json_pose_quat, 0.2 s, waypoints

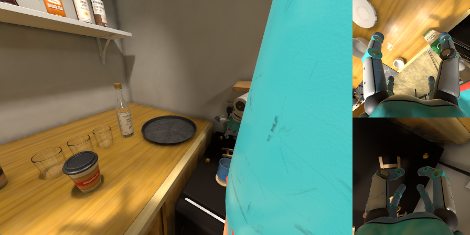R 160 -669 108, 16 -36 -92, -44 -86 26, 41, tips 0 -27 123, 27 0 123, 0 27 123, -27 0 123. L 477 103 428, 0 0 -100, 0 -100 0, 126, tips 0 73 123, 73 0 123, 0 -73 123, -73 0 123. Base. Head -58 25. Camera 125 -78 445, 48 -77 -42, -85 -53 0
{"right": {"position": [0.160, -0.669, 0.108], "rotation": [0.163, 0.957, -0.208, 0.118], "gripper": 0.041, "thumb": [0.000, -0.027, 0.123], "index": [0.027, 0.000, 0.123], "middle": [0.000, 0.027, 0.123], "ring": [-0.027, 0.000, 0.123]}, "left": {"position": [0.477, 0.103, 0.428], "rotation": [0.000, 1.000, 0.000, -0.001], "gripper": 0.126, "thumb": [0.000, 0.073, 0.123], "index": [0.073, 0.000, 0.123], "middle": [0.000, -0.073, 0.123], "ring": [-0.073, 0.000, 0.123]}, "base": [0.000, 0.000, 0.000], "head": [-1.010, 0.436]}

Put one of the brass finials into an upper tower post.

{"right": {"position": [0.133, -0.676, 0.097], "rotation": [0.180, 0.947, -0.243, 0.105], "ring": [-0.026, 0.000, 0.123]}}
